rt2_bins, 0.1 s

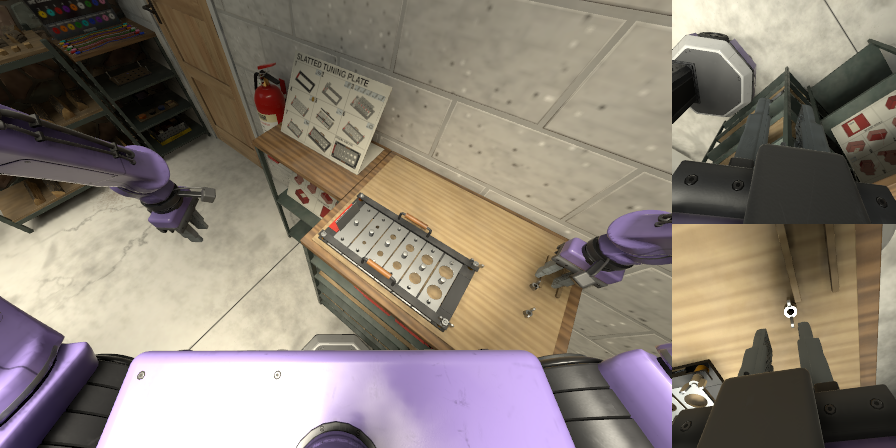R 304 -538 81, 0 1 -100, -71 -71 0, 28. L 409 354 130, -1 0 -100, 100 -4 -1, 28. Base. Head 0 58. Camera 119 0 629, 53 0 -85, 0 -100 0

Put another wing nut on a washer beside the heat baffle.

0 128 128 127 128 128 128 178 128 128 128 128 128 128 178 128 128 128 128 128
